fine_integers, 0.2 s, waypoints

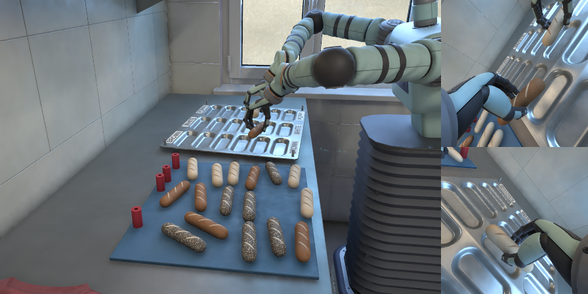R 569 -121 851, 0 0 -100, 100 3 0, 26, tips 13 20 104, 18 59 106, 4 59 105. L 546 80 853, 0 0 -100, -96 30 0, 26, tips 13 -19 104, 18 -57 105, 3 -57 105. Base. Camera 467 1241 1270, 16 -91 -39, -99 -17 -1
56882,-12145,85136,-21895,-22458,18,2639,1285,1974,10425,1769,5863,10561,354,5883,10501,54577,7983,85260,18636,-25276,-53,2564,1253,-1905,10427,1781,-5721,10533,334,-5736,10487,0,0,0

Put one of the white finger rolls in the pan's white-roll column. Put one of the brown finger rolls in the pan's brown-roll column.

58099,-13498,83199,-22763,-21690,-58,1144,1285,2217,10371,1767,5710,10537,356,5804,10454,54095,5270,83377,20232,-23983,11,1088,1247,-2215,10367,1771,-5525,10455,340,-5632,10496,4,-23,-1
